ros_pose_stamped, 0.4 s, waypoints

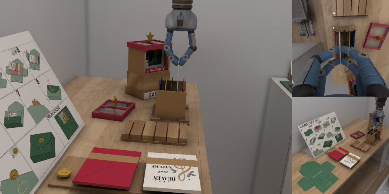R 690 -399 181, -1 0 -100, 100 -1 -1, 0, tips 18 -7 146, 18 6 146, -18 7 146, -18 -7 146. Camera 686 608 383, 9 -95 -31, -99 -11 4
pose: {position: {x: 0.6901, y: -0.3987, z: 0.1812}, orientation: {x: -0.710, y: -0.704, z: 0.004, w: 0.004}}
gripper: {position: 0.0000}
thumb: {thumb_x: 0.0184, thumb_y: -0.0070, thumb_z: 0.1459}
index: {index_x: 0.0184, index_y: 0.0063, index_z: 0.1461}
middle: {middle_x: -0.0184, middle_y: 0.0068, middle_z: 0.1458}
ring: {ring_x: -0.0184, ring_y: -0.0067, ring_z: 0.1459}

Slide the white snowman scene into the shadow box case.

pose: {position: {x: 0.6894, y: -0.3984, z: 0.1288}, orientation: {x: -0.710, y: -0.704, z: 0.004, w: 0.004}}
thumb: {thumb_x: 0.0184, thumb_y: 0.0024, thumb_z: 0.1414}
index: {index_x: 0.0184, index_y: -0.0078, index_z: 0.1391}
middle: {middle_x: -0.0184, middle_y: -0.0055, middle_z: 0.1397}
ring: {ring_x: -0.0184, ring_y: 0.0066, ring_z: 0.1393}
